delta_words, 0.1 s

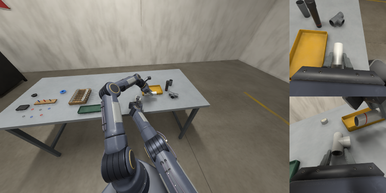R -82 656 628, -6 49 87, 99 17 -2, 42. L 68 602 704, 64 76 8, 12 -1 -99, 31. Camera 683, 0 68 74, 100 0 0

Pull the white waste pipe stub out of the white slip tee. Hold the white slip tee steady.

R right 1 up 19 near 8 tipaway 0 open 22 L left 1 up 5 away 37 ccw 8 close 31
